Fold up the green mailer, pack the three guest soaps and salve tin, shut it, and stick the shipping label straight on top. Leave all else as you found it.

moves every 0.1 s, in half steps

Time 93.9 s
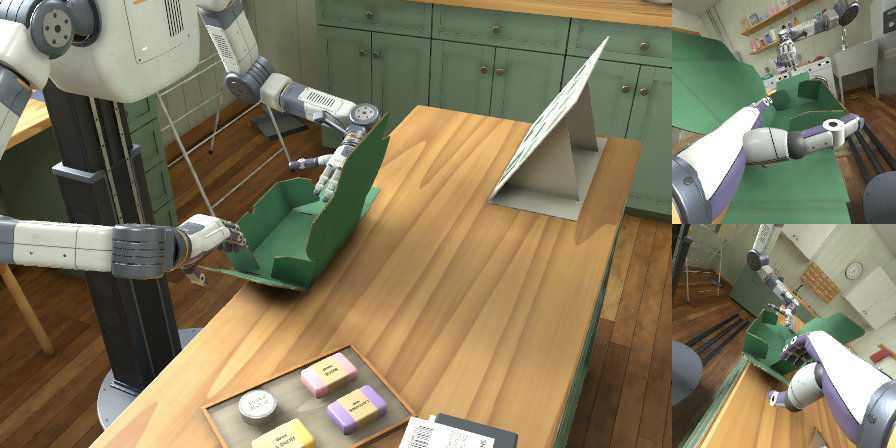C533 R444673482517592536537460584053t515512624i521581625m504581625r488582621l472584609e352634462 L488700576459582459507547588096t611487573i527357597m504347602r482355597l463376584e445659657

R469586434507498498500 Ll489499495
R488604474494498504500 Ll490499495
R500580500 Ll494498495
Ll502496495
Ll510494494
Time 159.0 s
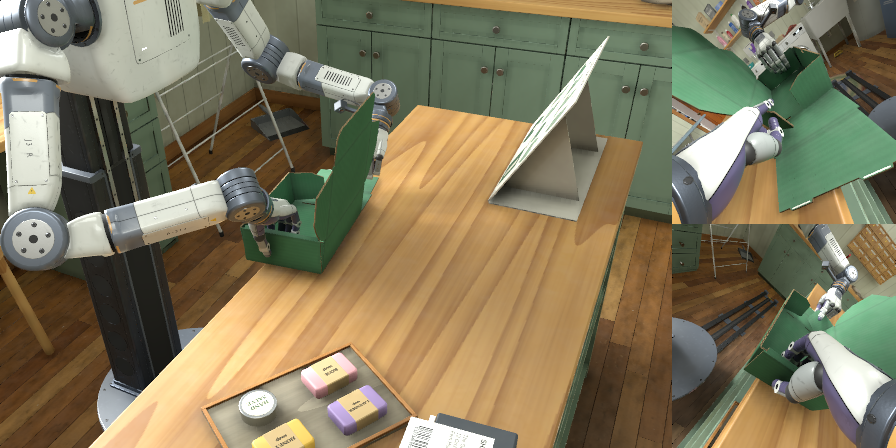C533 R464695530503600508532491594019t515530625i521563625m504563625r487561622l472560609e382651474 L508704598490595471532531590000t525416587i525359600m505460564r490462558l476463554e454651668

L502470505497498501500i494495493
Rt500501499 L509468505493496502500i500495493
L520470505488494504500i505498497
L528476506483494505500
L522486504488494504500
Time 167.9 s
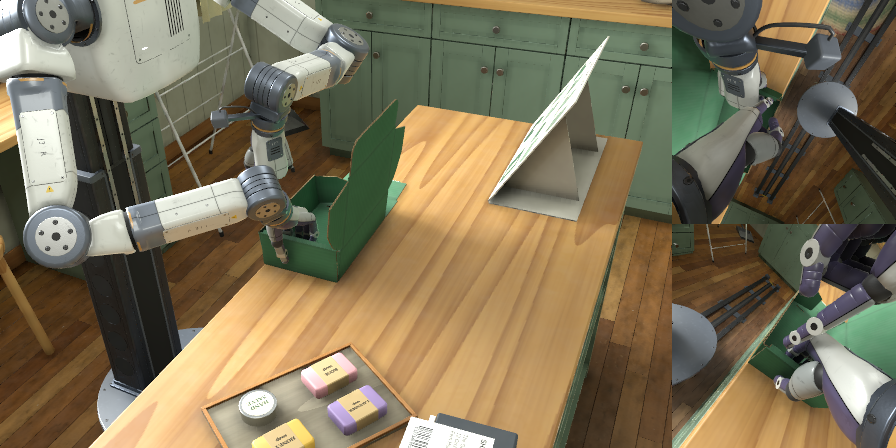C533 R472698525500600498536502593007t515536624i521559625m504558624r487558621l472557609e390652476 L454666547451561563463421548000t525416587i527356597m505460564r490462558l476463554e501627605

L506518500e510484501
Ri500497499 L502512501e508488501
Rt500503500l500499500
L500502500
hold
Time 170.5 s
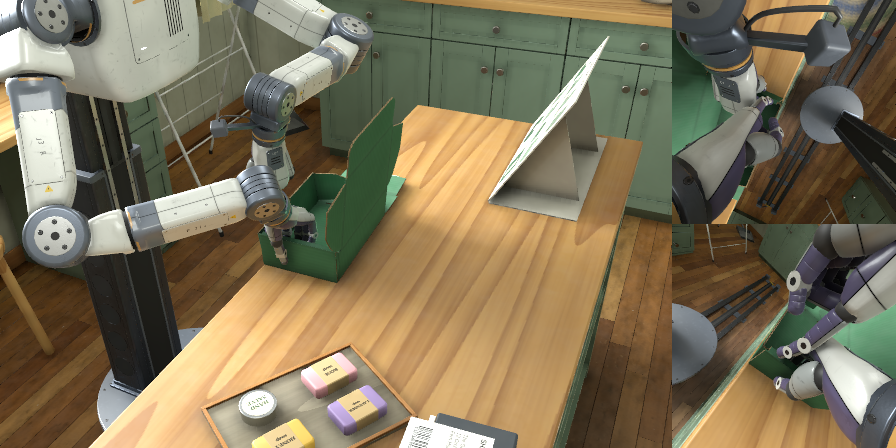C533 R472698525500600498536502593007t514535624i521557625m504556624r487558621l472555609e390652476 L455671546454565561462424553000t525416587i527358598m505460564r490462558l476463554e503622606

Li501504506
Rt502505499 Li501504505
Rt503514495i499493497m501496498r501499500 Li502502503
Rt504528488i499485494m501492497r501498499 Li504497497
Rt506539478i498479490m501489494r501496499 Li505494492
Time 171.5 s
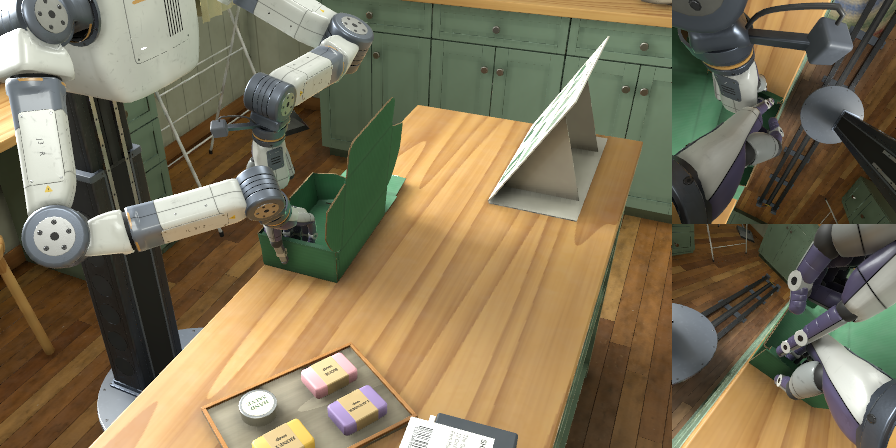C533 R472698525500600498536502593003t514538624i517556624m505556624r488555621l472554609e390652476 L455671547454565561461424552000t525416587i528358599m505460564r490462558l476463554e504622606

Li501495493
Li500495493
Li500495493
Rt505535481i500481492m499490495 Li501494492
Rt504528487i501485494m499492496r500498499l501499500 Li502493491
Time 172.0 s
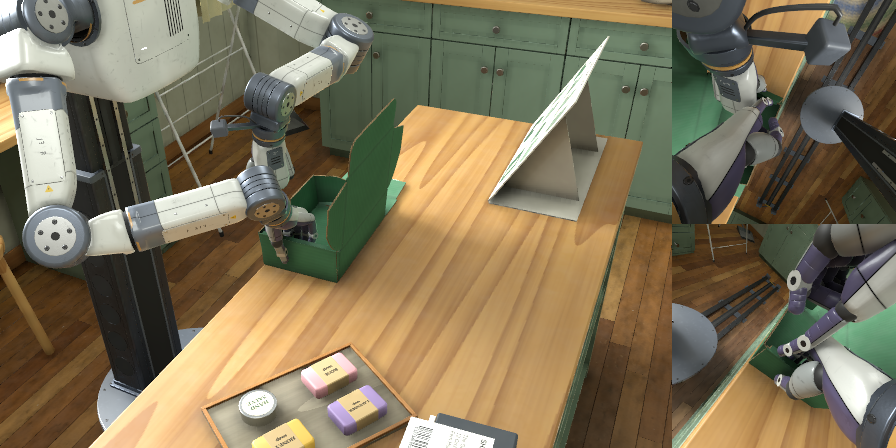C533 R472698525500600498536502593003t514538624i516556625m504556624r488555621l472554609e390652476 L455671547454565561462424552000t525416587i525358598m505460564r490462558l476463554e504622606

Rt503522491i502488496m500493497 Li503492490
Rt503518493i504490496m501495498r500499500l500499500 Li504493491
Rt502515494i501492497 Li505494492
Rt502514495i500494498m500496498 Li504495494
Rt501513496m500497499 Li503497497
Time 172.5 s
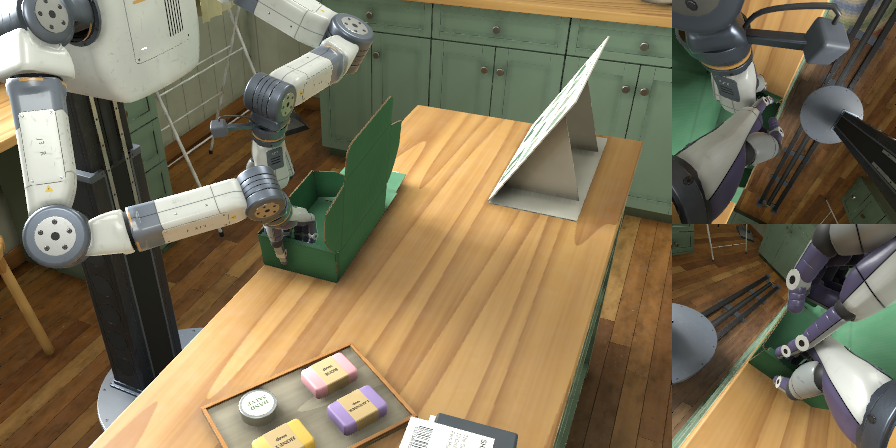C533 R472698525500600498536502593005t515536624i521556625m504555624r488555621l472553609e390652476 L455671547454565561462424552000t525416587i529357596m505460564r490462558l476463554e504622606

Rt501512496i499496499 Li500498498
Rt501512496m500498499 Li498498498
Ri500497499 Li495498497
Rt501511497m500498499 L503514503i495497496
Rt501510497 L503516503i496495493
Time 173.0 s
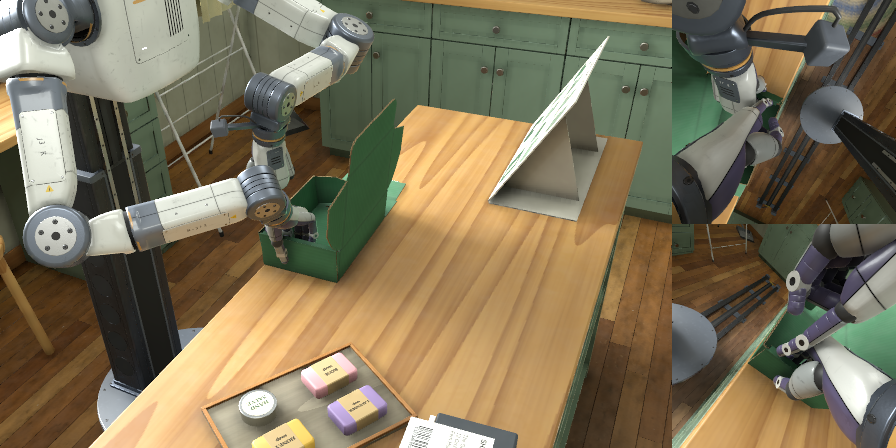C533 R472698525500600498536502593005t515536624i521557625m504556624r488555621l472554609e390652476 L455671546454565561462424553000t525416587i524358599m505460564r490462558l476463554e504622606

L504518506i500494491
Rl501500500 L506520506i503492490
L506520506511498504500i505492490
L505520504i506494493
Li506493491
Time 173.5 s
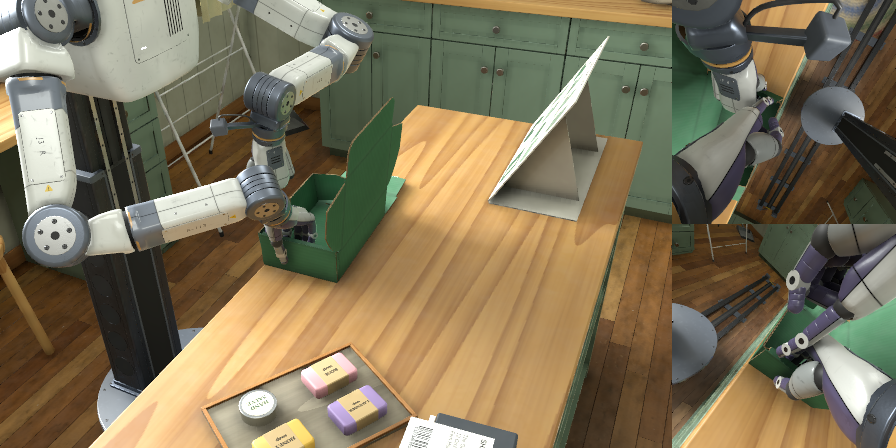C533 R472698525500600498536502593006t515536624i521557625m504556625r488555621l473554609e390652476 L455672547455566560462425554000t525416587i529357597m505460564r490462558l476463554e504623607

Li504493491
Li500493491
Li494495493
Ri500498500m500499500 Li487497495
Rr500501500 Li487498496
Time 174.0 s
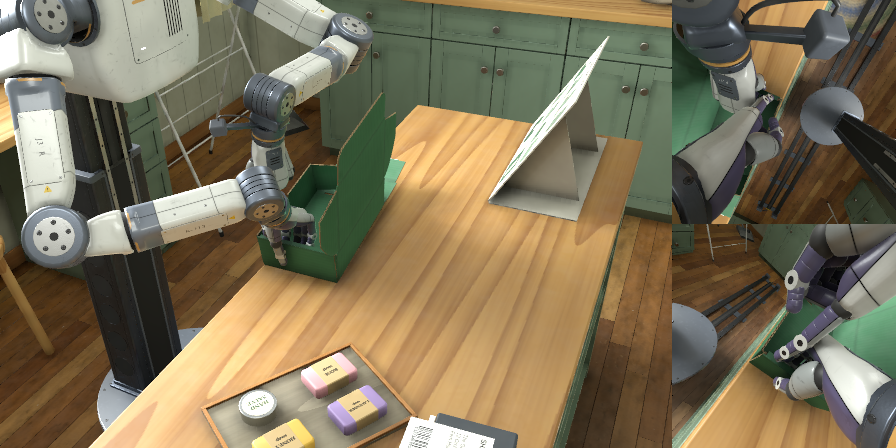C533 R472698525500600498536502593006t514534625i521556625m504555624r488555621l473554609e390651475 L454672547455566560463425554000t525416587i532354593m505460564r490462558l476463554e504623607

Ri500498499 Li487502501
Li487502502
Rt503516495i500492497m501495498r500498499 L506512500i492504505
Rt504529487i499485494m501492496l500499499 L505504498513500505500i495505506
Rt506538479i498479490m501488494r501496498l500498499 L503492497i499505506
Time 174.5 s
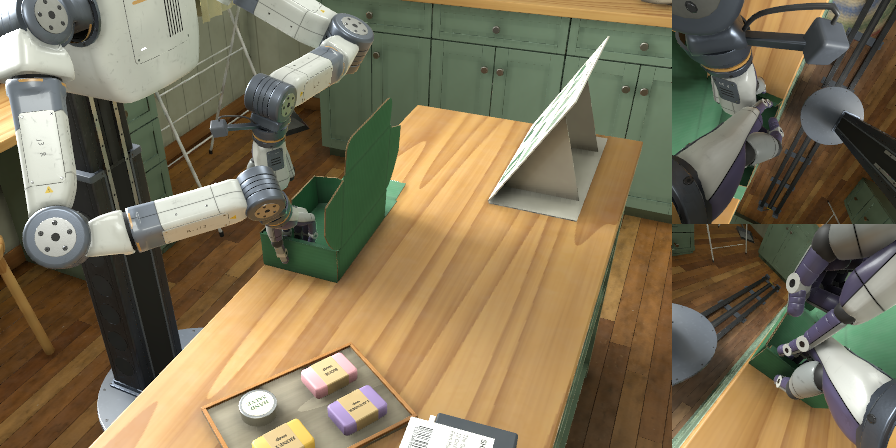C533 R472698525500600498536502593004t515538624i522557625m504556625r487556621l473554609e390652476 L455672546455565561463424554000t525416587i522360600m505460564r490462558l476463554e504623606

Rt506538479i498478490m500488493 L501482496513502505500i503504505e501482473
R499500502m500487493 L501474503508504501500i509500501e513466481
R495500502i494480490m501488494 L506470524497508497500i506495495e525456513
R490500505i496479490l501499500 L515472560486512493500i502494493
R487500506r500498499l501499500 L529484602477518487500
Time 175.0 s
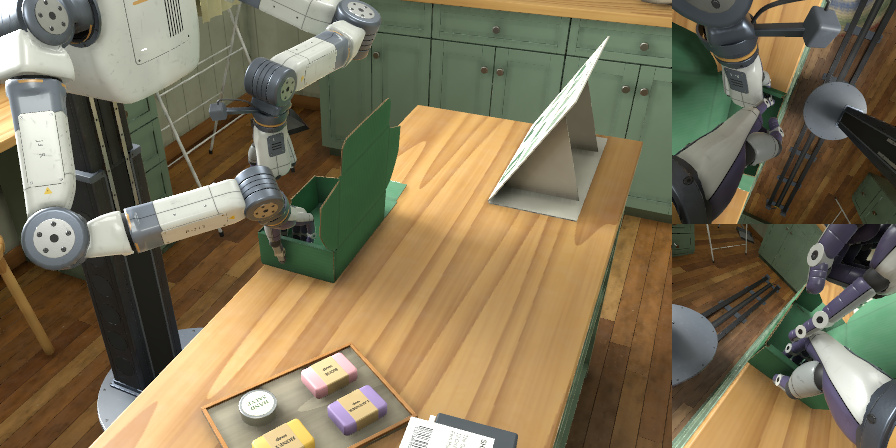C533 R471698526500600498536502593003t517538624i525556625m505555625r488555620l473553609e390652476 L457666553461568562465427558000t525416587i528358598m505460564r490462558l476463554e508616608

R483500511 L538496631471524485500i499498497
R481502510 L542504644467526484500
R480502510 L547508642466528483500
R482500508 L560516630462532487500
R482500508i494478489r500498500l501499500 L578526619462536488500
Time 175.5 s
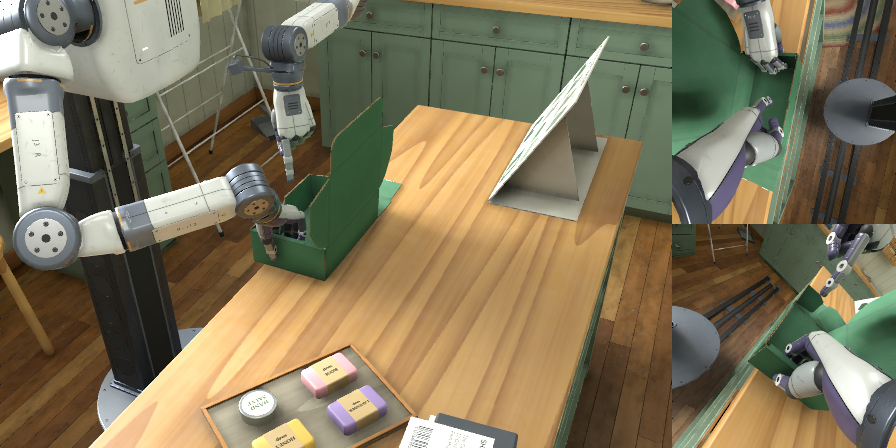C533 R467698528500600498536502593003t517538624i525557625m505555625r488555620l474553609e386652475 L471668584484588546474452584000t525416587i527357597m505460564r490462558l476463554e506608654

R484500509 L595536608462538493500
R487502508 L599540597463538495500
R487502506 L597540586463536495500
R488502504t503538479i496477489r500497499 L591538579465534496500
R488500504 L585536571467532497500
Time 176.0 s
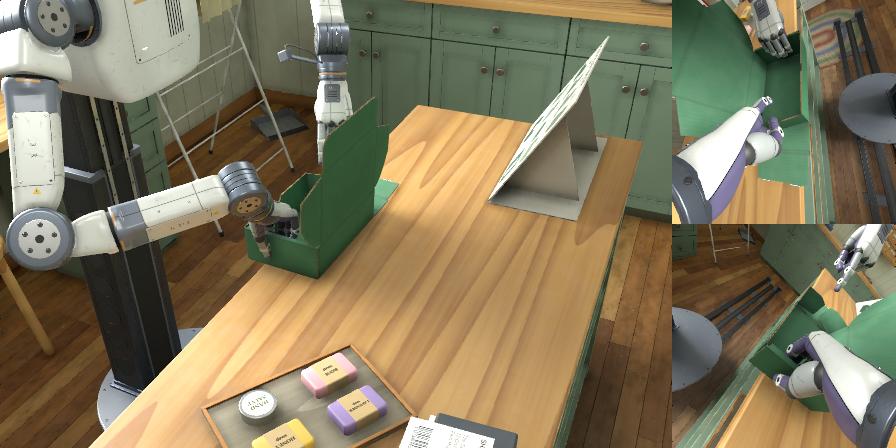C533 R464698530500600498536502593003t516538624i523557625m505555625r488554621l474552609e383652475 L491677604496597523498477597000t525416587i527357597m505460564r490462558l476463554e483592690

R490500505 L582536563471530498500
R492500504 L580538556473528497500
R497500503m500488493r501497499l499500500 L584550543475528499500
R497500501 L595566532474530501500
L600576517475532504500
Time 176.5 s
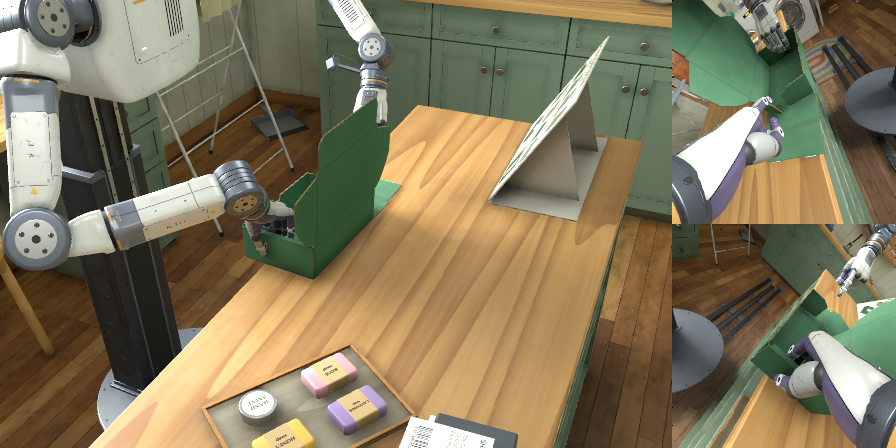C533 R462698531500600498536502593003t515539624i519557625m503555624r488553621l473552609e382652475 L514690616499600499524501597000t525416587i527357597m505460564r490462558l476463554e482593691

L602578511475530504500
L591570507479528505500
L557544506486518503500
L523518502
hold
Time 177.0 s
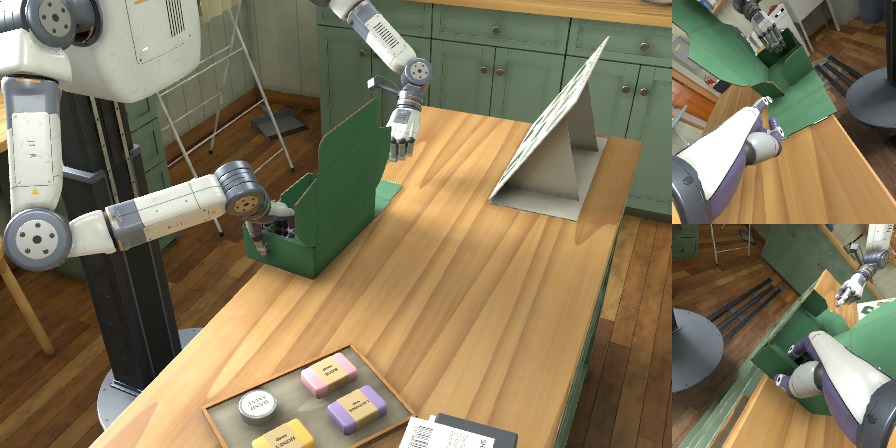C533 R462698530500600498536502593003t515539624i519557625m503555624r488553621l473552609e382652475 L529701617494599487538514591000t525416587i527357597m505460564r490462558l476463554e491607679

Rt503537479i501476488 L499500502
hold
hold
L504502484501502498500
L507504462503506499500e520506475
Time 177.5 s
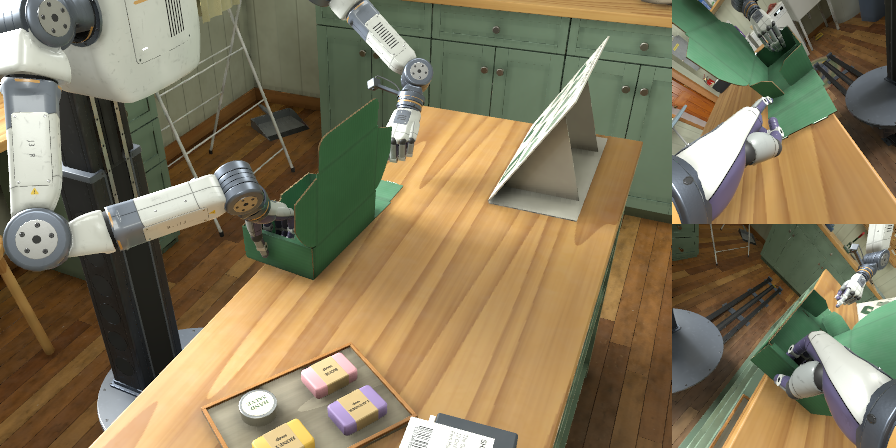C533 R462698531500600498536502593003t515538624i519557625m503555624r488553621l473552609e382652475 L529702615495599488539513591000t525416587i527357597m505460564r490462558l476463554e491607678

L510506442503512499500e530512458
L512508436504514499500
L504512442503512497500
L490518450503508497500
L472522465503506499500
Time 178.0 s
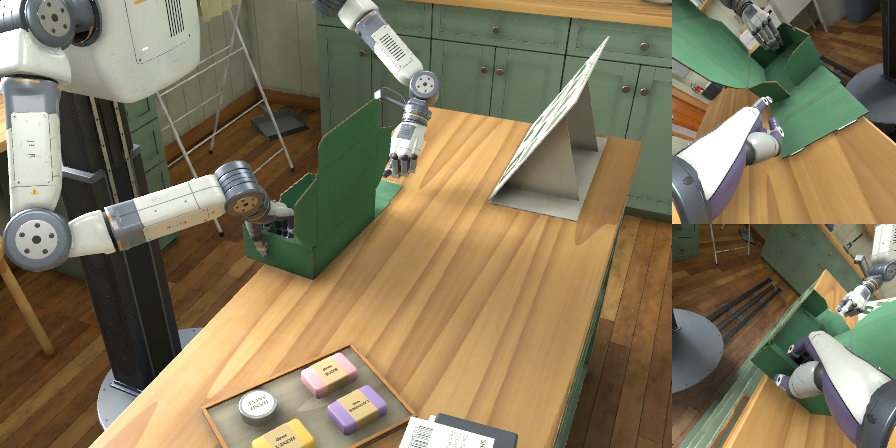C533 R462698530500600498536502593003t515538624i519557625m503555624r488553621l473552609e382652475 L530704603495599491547511588000t525416587i527357597m505460564r490462558l476463554e497611669

L457526476
L450522478
L449518469
L459508455e505502493
L466504446e510502483
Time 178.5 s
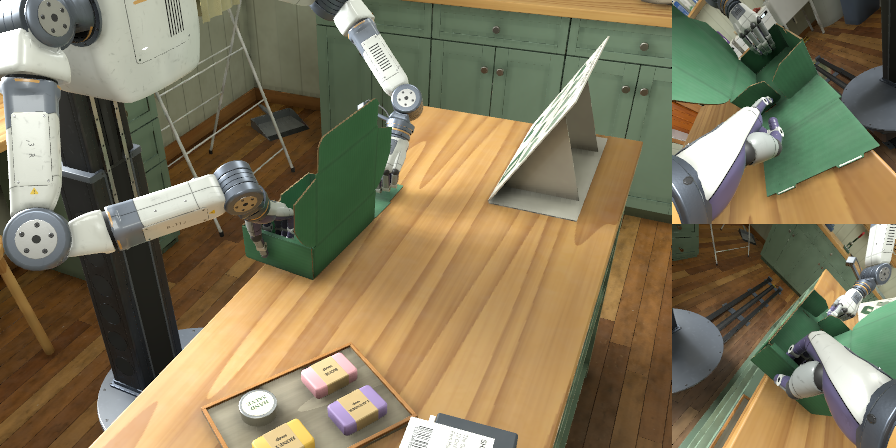C533 R462698531500600498536502593003t515538624i519557625m503555624r488553621l473552609e382652475 L518709594495600491548510587000t525416587i527357597m505460564r490462558l476463554e497613668

Rt502537480r500498500 L481500440
L492500438i500500501
L500500451i499501502
hold
L502500494i499500500
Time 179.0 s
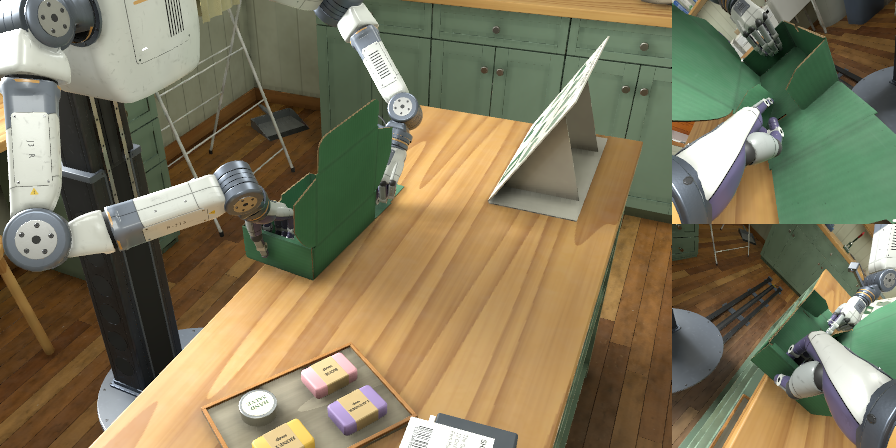C533 R462698530500600498536502593003t515538624i519557625m502555624r488553621l473552609e382652475 L517709583495600491548510587000t525416587i527358599m505460564r490462558l476463554e500615662

Li499499498
Li499497497
Li500497496
Li500497496
Li501496494
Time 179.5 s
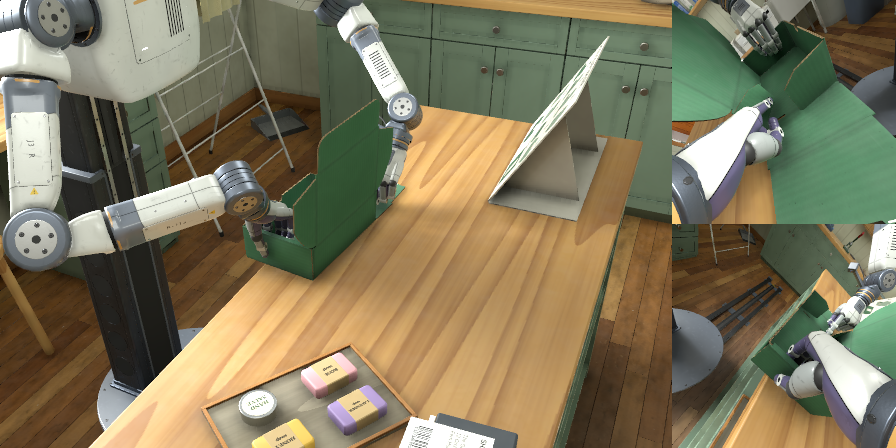C533 R462698530500600498536502593003t515538624i519558625m502555624r488553621l473552609e382652475 L517709583495599491548510587000t525416587i526356597m505460564r490462558l476463554e500615662

Li501495493
hold
Li500496493
Li500496493
L500500517i500496493
Rt501536480i500475488r500497499 L499498544i499496493
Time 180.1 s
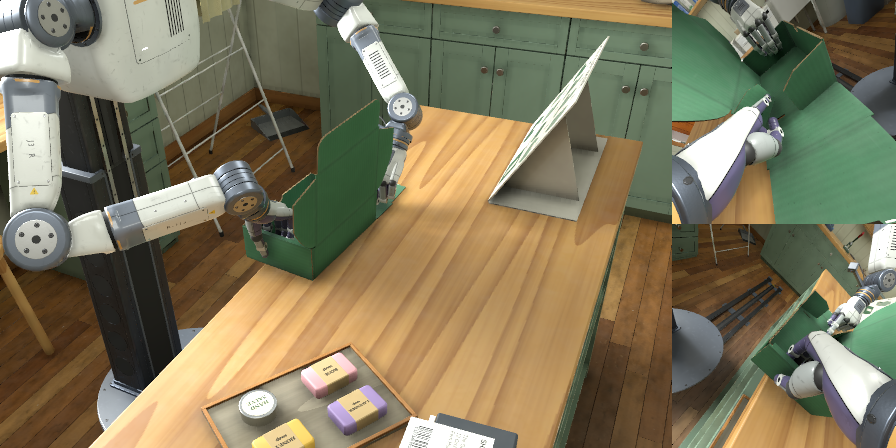C533 R462698530500600498536502593003t515538624i519558625m502555624r488553621l473552609e382652475 L517709584495599491548510587000t525416587i528351590m505460564r490462558l476463554e499615662

L506494572500498500500
L518488585497496501500i499500499e479476548
L525482592497492501500i500503504
L521478597497488501500i500503505
R500502500500496500500 L483482596495478502500
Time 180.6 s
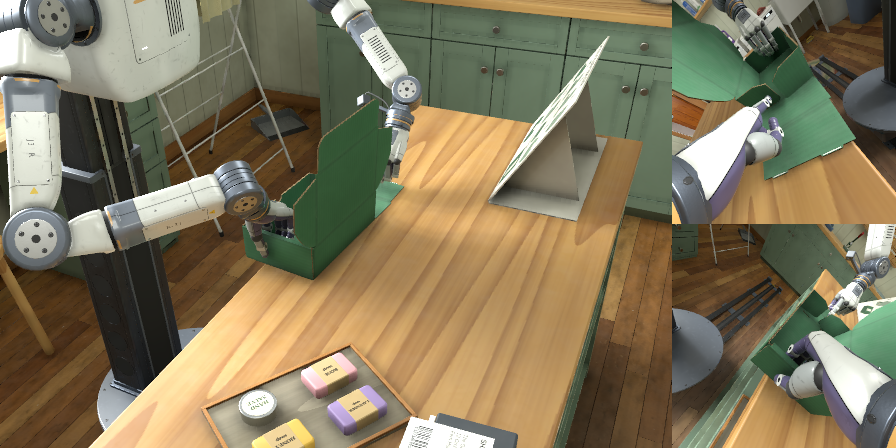C533 R462698530500600498536502593003t515538624i521557625m503555624r488553621l473552609e382652475 L521706604495599490544511589000t525416587i526354594m505460564r490462558l476463554e494610674

R497500501500494500500 L434490595493462502500i501500500
R497500501500492500500 L394498594493450502500i500501501
R497500501500490500500 L382498592493446502500
L404500572493456502500i500502502
R500500500500494500500 L445502542496474501500i500502502
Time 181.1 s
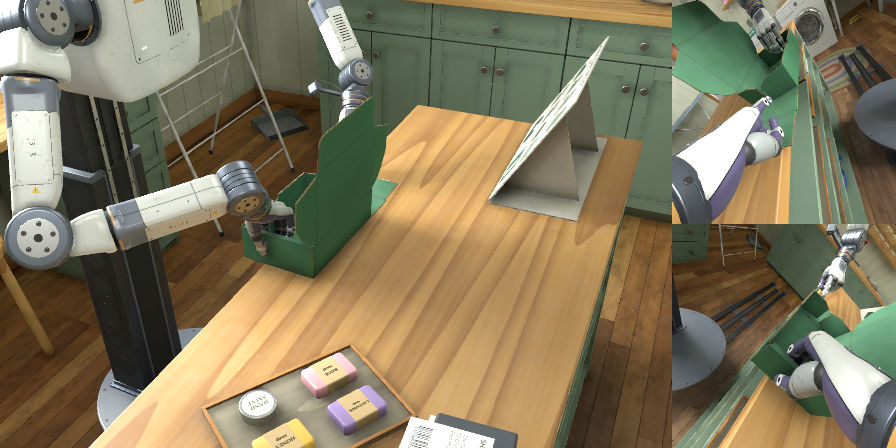C533 R461698531500600499531501595003t515538624i521558625m503555624r488553621l473552609e383651475 L500704625499599483509517598000t525416587i527355595m505460564r490462558l476463554e476596695

L476502519497488501500
L486502510499492502500
L484502509499494502500
L481502510498492499500
R500500500500498500500 L483502511498494499500
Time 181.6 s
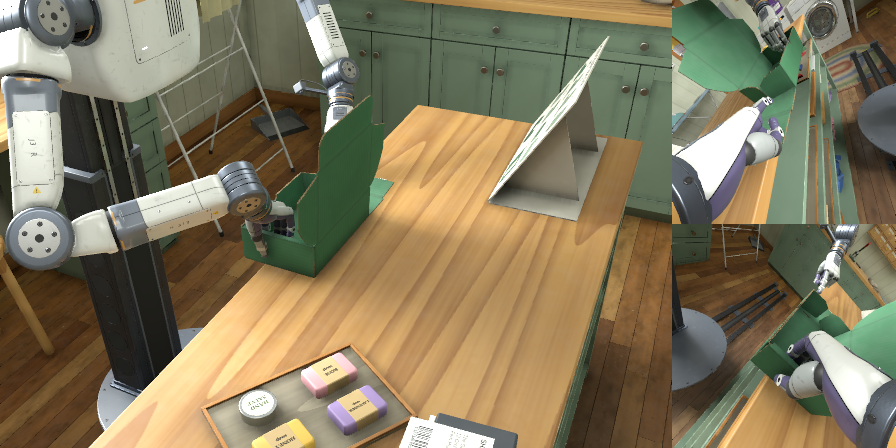C533 R461698531500600499529501596003t515538624i521557625m503555624r488553621l473552609e383651475 L495704629500598481501519598000t525416587i527357597m505460564r490462558l476463554e471595698

R500500500 L481504510498492499500
L483502513498492499500e465508515
Rt500536481r500497499 L483502513498492499500e462506516
R500500500497498501500 L485500514500492500500e467504514
R500500500 L485500512500492500500e471504511
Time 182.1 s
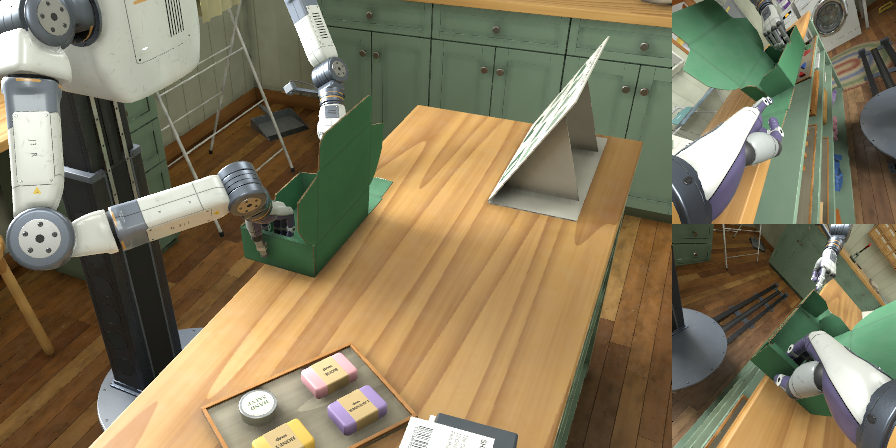C533 R461698531500600498528502596003t515538624i521557625m503555624r487553621l473552609e384652475 L491705632502598480495520598000t525416587i527357597m505460564r490462558l476463554e463597702

R500500500500498500500 L483502511498492499500
L483502511498492499500
R498500499500498500500 L481502512497492501500
L472504518497488501500
R500500500500496500500 L460510524496482501500
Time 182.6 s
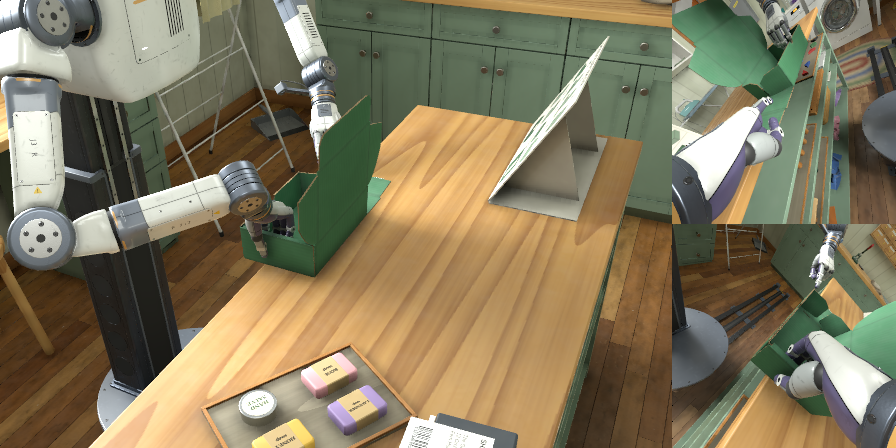C533 R461698531500600498527502596003t515538624i521557625m503555624r487552621l473552609e384651475 L486705635503598479487521597000t525416587i527357597m505460564r490462558l476463554e455597704

L450514527494476498500e396524518
R499500502500496500500 L446512527494474498500e366536512
L450510527494476498500e337550497
L465508520496484499500e372542488
R500500500500498500500 L483506511e434524489
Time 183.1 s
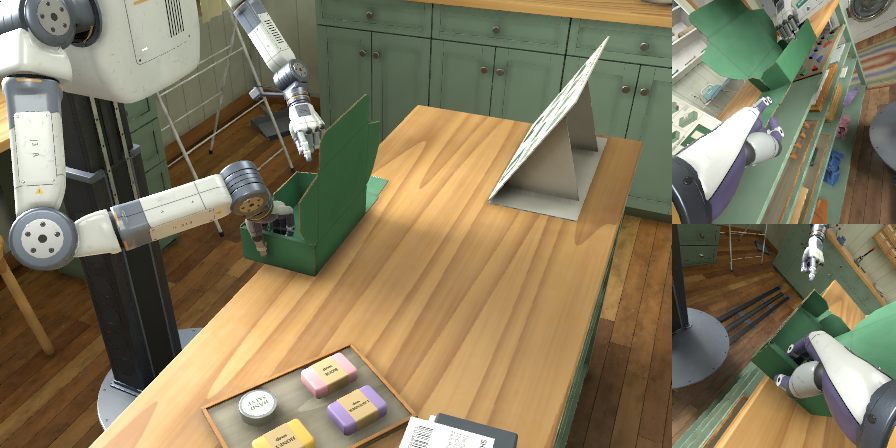C533 R461698531500600498525502597003t515538624i521557625m503555624r487552621l473552609e385651474 L475708641508597475470526592000t525416587i527357597m505460564r490462558l476463554e424606705

Le491506497
Rt499536481r501496498
hold
L498500499
R500500500503502499500t498521491i499486494m501493497r500498499
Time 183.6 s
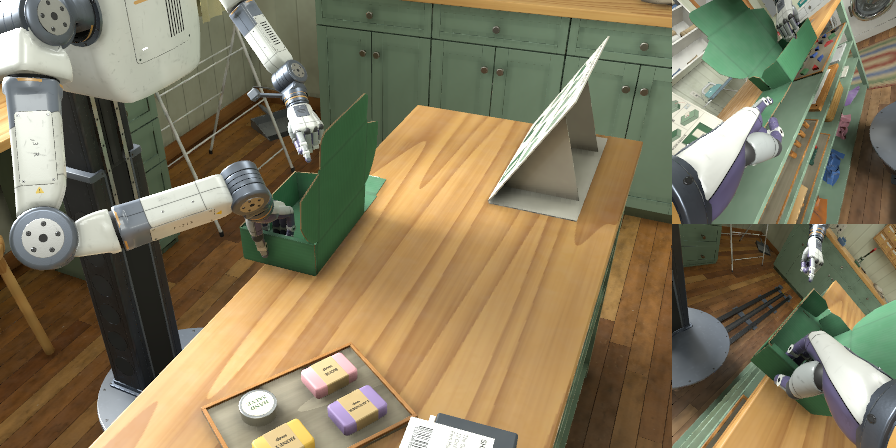C533 R461698531500600498524502597003t514538624i521557625m503555624r487552621l473552609e385651474 L475708641508597475470526592000t525416587i527357597m505460564r490462558l476463554e423606705

R503500497505506498500t500502500i500499500m500499500r500499500
R504500495510510497500t500498500i500502500m500502500r500502500l500502500
R504498495511512498500t500497500i501504500m500504500r500504500l500504500
R504500495512514496500t500491499i500509499m500509499r500509500l500514500
R506500496512514496500t500478499i500520500m500519500r499522500l499522501
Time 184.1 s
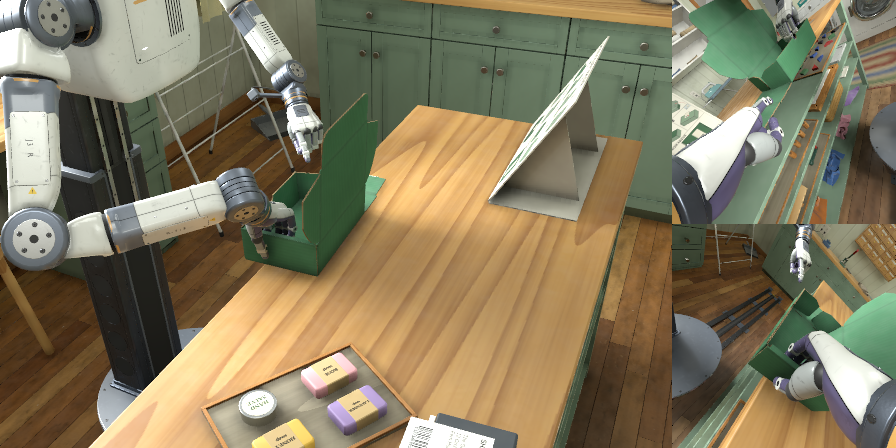C533 R462698530502600506532494595013t514533624i521562625m502560624r487558621l473558609e381651474 L475708641508597475470526592000t525416587i527357597m505460564r490462558l476463554e423606705

R506500496512512496500t501477500i500520500m501521501r500524500l499520501
R505498498512512496500t500485500i500513500r501516500l500513500
R503494497508510496500t500495500r501508500l500510499
R503488499503508499500m501502500
R502472501495504502500
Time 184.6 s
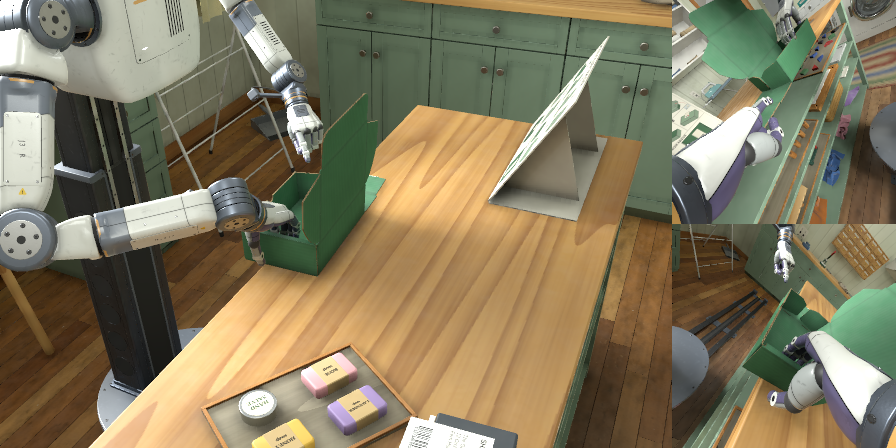C533 R463697530505599513540486591054t515512624i521581625m503580625r488581622l472581609e377651475 L475708641508597475470526592000t525416587i527357597m505460564r490462558l476463554e423606705

R503448503485502507500
R509430512480502508500
R520422526482504508500
R539444546489506507500
R558488570494510504500
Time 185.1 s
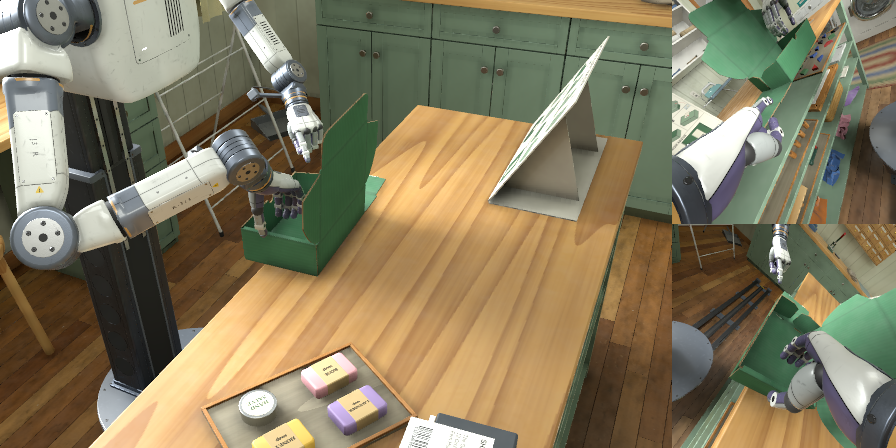C533 R466683533501600502543498590054t515512624i521581625m504581625r487582622l472583609e388651475 L475708641508597476470526592000t525416587i527357597m505460564r490462558l476463554e423606705

R560544577499510502500
R544592567e526536569
R523598542
R507566522
hold
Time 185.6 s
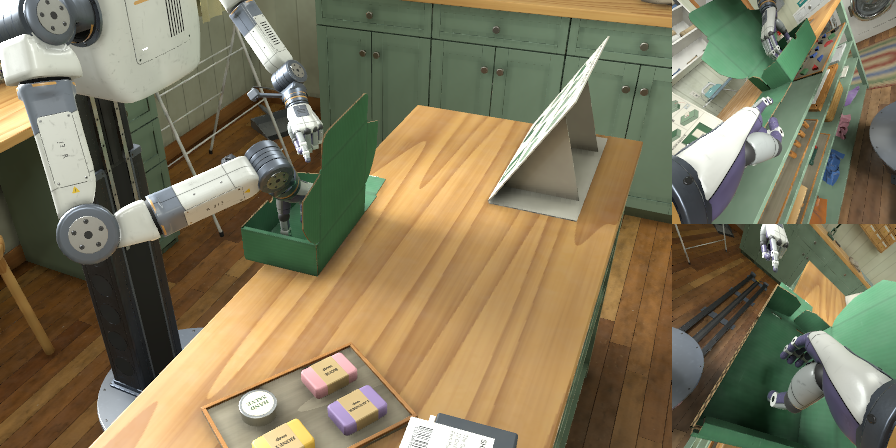C533 R476697547499600500547500588054t515512624i521581625m504581625r487582622l472583609e396658487 L475708641508597475470526592000t525416587i527357597m505460564r490462558l476463554e423606705

hold
hold
R503512499 L489518494500496500500e478522490
R503522497 L481536487500492500500e461542480
R503528497500498500500 L475548480500488500500e451556472
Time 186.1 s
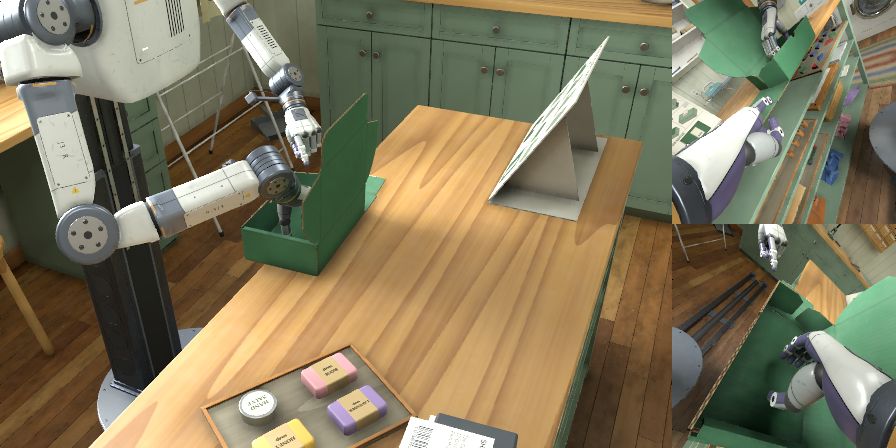C533 R477700547499600500547500588054t515512624i521581625m504581625r487582622l472583609e395658488 L473711640509597476467526591000t525416587i527357597m505460564r490462558l476463554e419610703

R503526499 L482548479500490500500e456556469
R503524499 L494550476498494499500
R502522501 L509546476
R500520500m500501500 L525534471
L539520463
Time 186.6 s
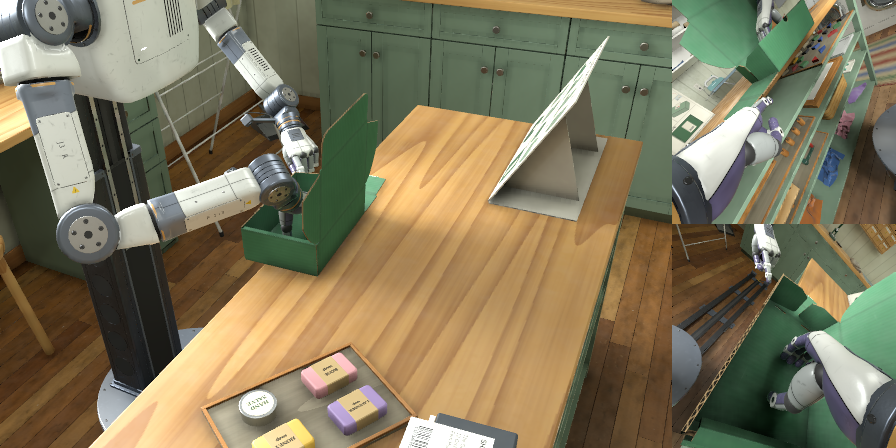C533 R477703547500600501547499589054t515511624i521580625m504580625r487582622l472583609e396658489 L472722635510596475463527589000t525416587i527357597m505460564r490462558l476463554e415623697

R499520497t500502501m500502501 L547506457500500500500
Rt500503501i500502501m500502501 L545496459
Rm500503501 L534474472502502501500e552482516
Rt500504501i500503501 L519450488504506501500e554450532
Rt500504500 L517434495508512503500i500499499
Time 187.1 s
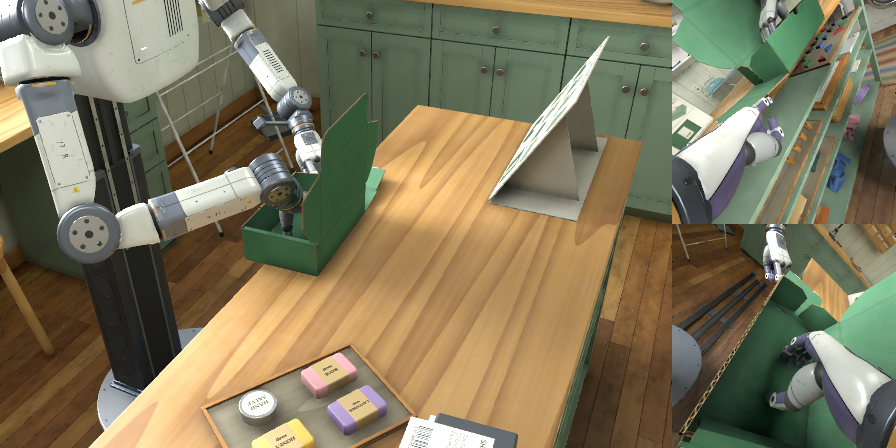C533 R477703547500600500547500589055t515511625i521580626m504581625r487582622l472583609e396658489 L481719627510597476465526590000t525416587i527358598m505460564r490462558l476463554e427622699

R497522497i500504500 L519434490509516505500i499498498
L524438481509522505500i498497496
Rt499504500 L525444471506526502500i498496495
Rt499505500 L526452458500530500500i499495494
Ri500504500m499502501 L523462449496532501500i501495494
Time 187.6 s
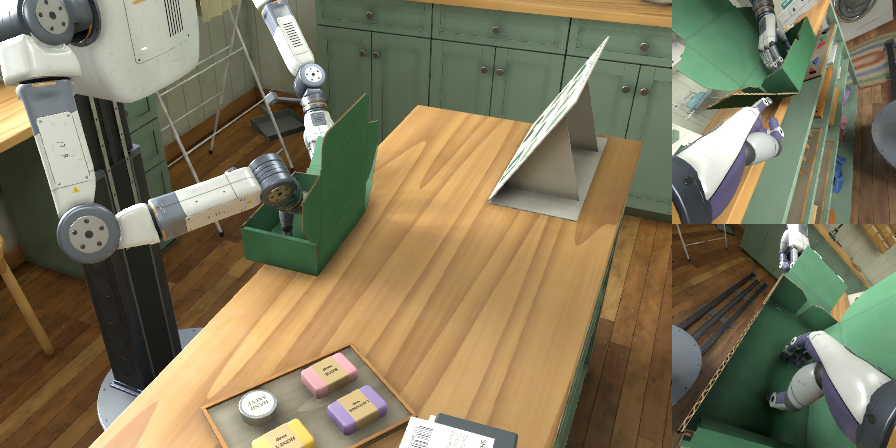C533 R477703547500600500547500589055t515511624i521580625m504582625r487582622l472583609e396658488 L485706623505598481480520596000t525416587i525357597m505460564r490462558l476463554e449606704

L517472440491530501500i502497495
Rt499505500i500505500 L509482439489526500500i504498497e532526482
L502492458491516501500i505500499
Rt499506500 Li505502502
Li503502503
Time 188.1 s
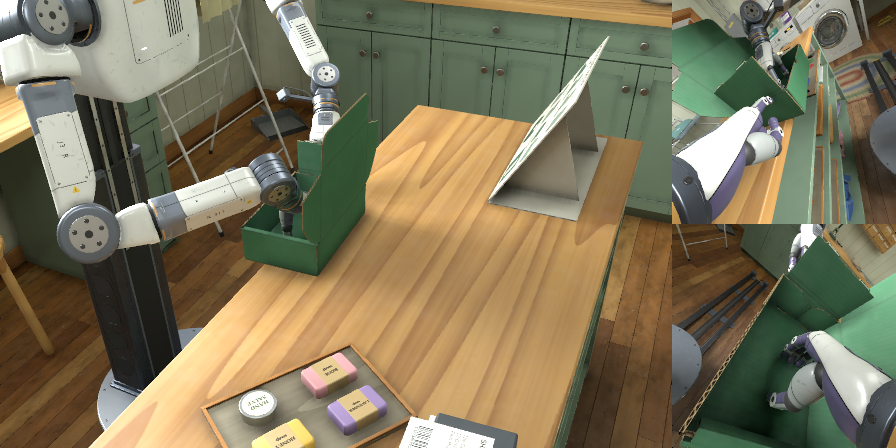C533 R477703547500600500546500589057t515511624i521583625m504581625r487582622l472583609e396658488 L487700611500597474499526597000t525416587i527357597m505460564r490462558l476463554e456609700

Rt499505500i500501500m500501501
Rt500508500i500497500m500499500 L499504497i502500501
Rt501513499i500494500m500497500 L499506504503498499500i501499499
Rt501516498i500492499m500496499 L500514530506492500500i501497496
L497524561509484499500i501495493
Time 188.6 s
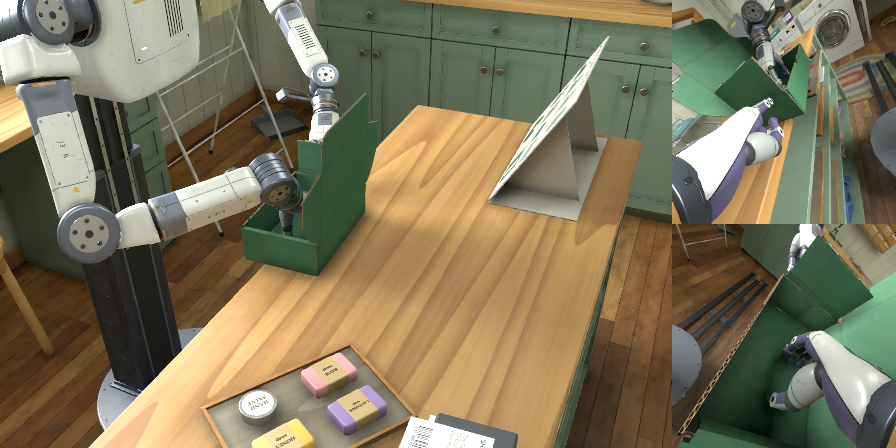C533 R477703547500600500547500589054t515512624i521582625m504580625r487582622l472583609e396658489 L487701612501597474497526597000t525416587i527356596m505460564r490462558l476463554e455609701

Ri500493500m500498500 L491530586508484501500i501495493
Rt500509500i500496501m500501501 L478530592504488499500i502496493
Rt500505500i500498501 L470506585503492499500i504496493e419482520
Rt499501500i500501500m500502500 L464474570i502499498e409472518
Rt499499500i500502500m500502500 L464452559500498500500i500501501e382484509
